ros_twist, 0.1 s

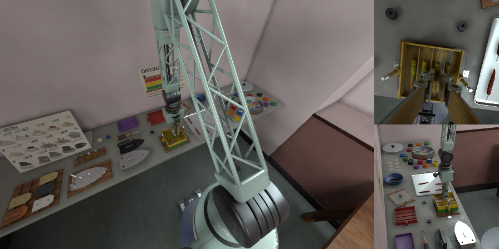R 603 -20 84, 0 0 -100, 0 -100 0, 11. Base. Head -28 49. Camera 51 173 838, 58 -31 -75, -47 -88 0

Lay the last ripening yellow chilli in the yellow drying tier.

twist: {linear: {x: -0.004, y: 0.005, z: -0.012}, angular: {x: 0.00, y: 0.00, z: 0.00}}
gripper: {position: 0.010}
cmd_vel: {linear: {x: 0.000, y: 0.000}, angular: {z: 0.00}}
head: {pan: 0.00, tilt: 0.00}
